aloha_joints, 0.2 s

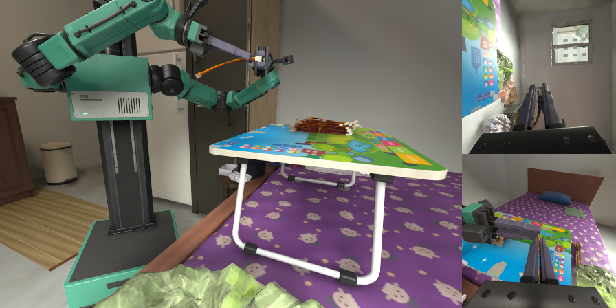R joints 88 -17 -59 64 -126 52 18, 442 347 944, 45 80 -38, 87 -49 0, 2. L joints -44 59 65 104 -46 50 34, 451 384 938, 87 -47 -12, 11 -3 99, 12. Torso joints 493. Camera 962 119 835, -91 33 -23, 34 94 0
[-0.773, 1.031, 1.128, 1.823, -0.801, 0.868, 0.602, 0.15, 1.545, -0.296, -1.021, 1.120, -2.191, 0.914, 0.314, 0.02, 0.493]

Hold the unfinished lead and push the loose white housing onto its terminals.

[-0.784, 1.059, 1.141, 1.810, -0.811, 0.880, 0.624, 0.10, 1.546, -0.298, -1.023, 1.115, -2.195, 0.912, 0.316, 0.00, 0.493]
